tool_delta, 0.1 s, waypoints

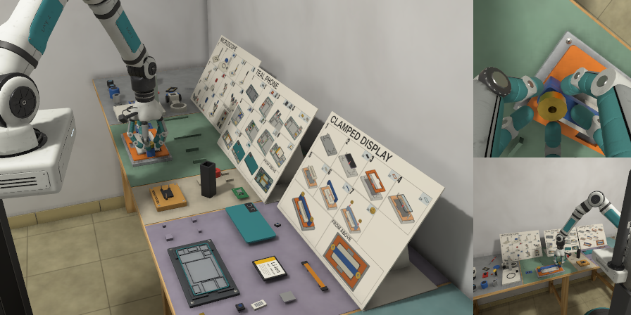R -288 681 1435, 0 100 0, -2 0 100, 41, tips 0 -28 146, 27 -10 146, 17 22 146, -17 25 146, -27 -8 146. Base. Camera 747, 0 46 89, 100 1 0

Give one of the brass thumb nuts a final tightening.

R501501480500500500502t500500500i500500501m501500500r499500500l500500500 B500499500
